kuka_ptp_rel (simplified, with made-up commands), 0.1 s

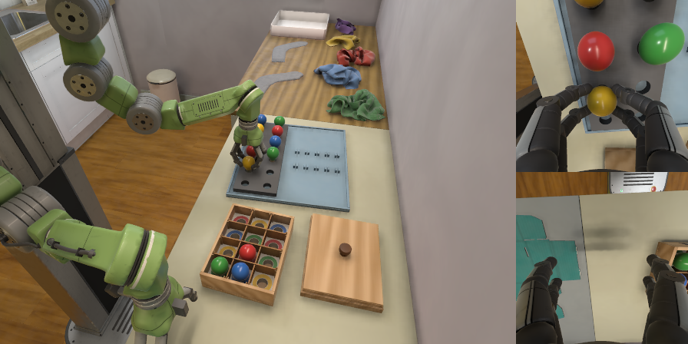R joints 14 -19 68 64 119 149 15, 459 -293 148, 0 0 -100, 0 100 0, 126, tips 18 -74 147, 18 74 147, -18 74 147, -18 -74 147. L joints 18 -12 45 72 130 134 -71, 453 317 64, -1 0 -100, 100 -6 -1, 27, tips 19 21 146, 18 -22 146, -18 -22 146, -18 22 146. Torso joints 809. Base. Camera 679 -495 784, -17 72 -67, 97 23 0

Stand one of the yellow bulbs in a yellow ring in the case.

L: PTP_REL {A1 -0.04, A2 -0.39, A3 1.27, A4 -0.06, A5 -1.05, A6 1.50, A7 -1.02}
L: GRIP(12.1)
